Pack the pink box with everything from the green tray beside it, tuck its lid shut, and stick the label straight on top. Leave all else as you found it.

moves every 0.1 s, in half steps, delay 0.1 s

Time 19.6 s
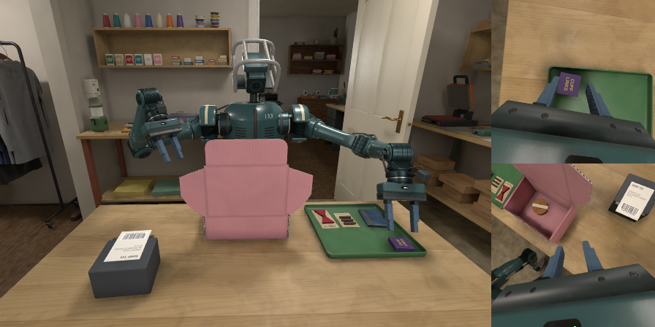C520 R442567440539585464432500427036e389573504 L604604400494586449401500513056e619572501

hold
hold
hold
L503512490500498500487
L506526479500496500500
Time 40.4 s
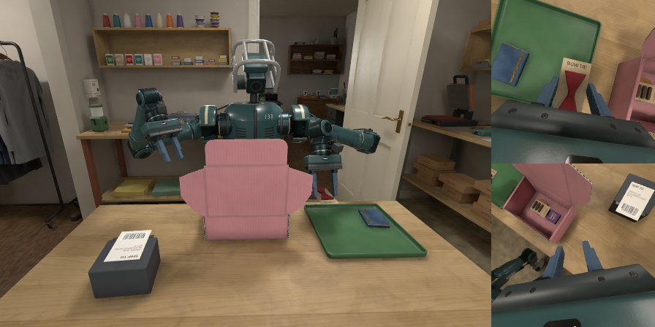C520 R442567440539585464432500427036e389573503 L560594436503589455400500494054e620567500

L400480489500502500500
L394492490
L392498488
L392502488
L390500488
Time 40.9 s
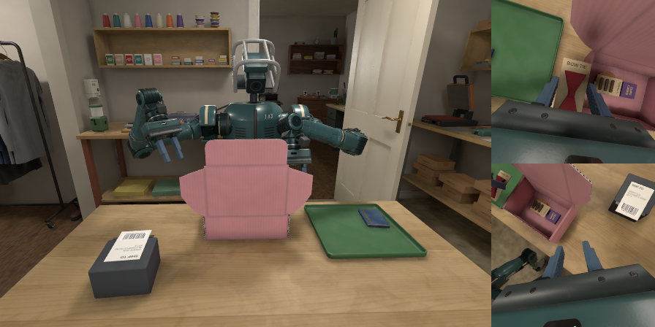C520 R442567440539585464432500427036e389573504 L532590433502589455400500495054e600564485

L390500490498502500500
L392500490
L392500488
L390500488
L394506490500502500500
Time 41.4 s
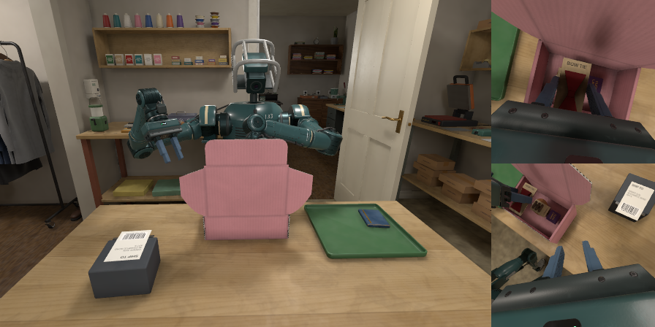C520 R442567440539585464432500427036e389573503 L502590430502589455400500496054e573561477

L412530486
L432558484
L464576484
L490580487
L501570494
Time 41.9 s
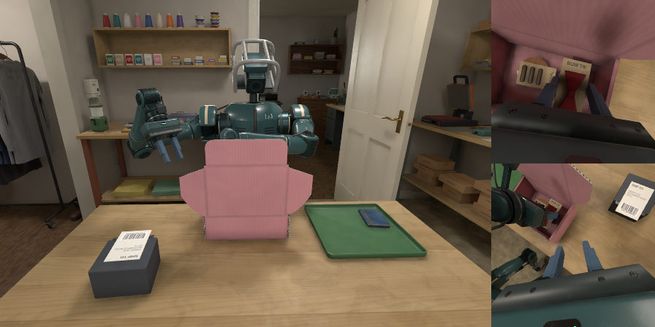C520 R442567440539585464432500427036e389573504 L484603426502589455400501497054e553564477

L504552498
L502526500
L500508500
hold
hold
L500500500500500500510
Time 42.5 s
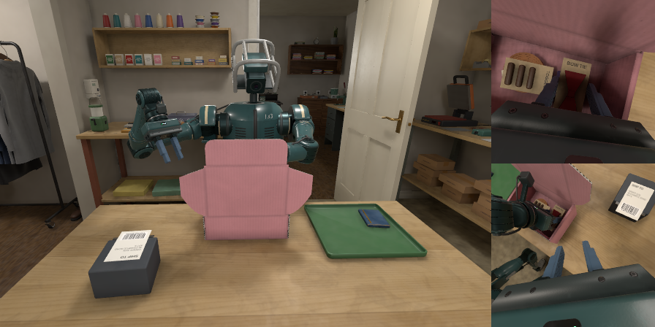C520 R442567440539585464432500427036e389573504 L484612426501589455400500497054e553569478

L500500500500500500509
hold
hold
L500484500
L500458500
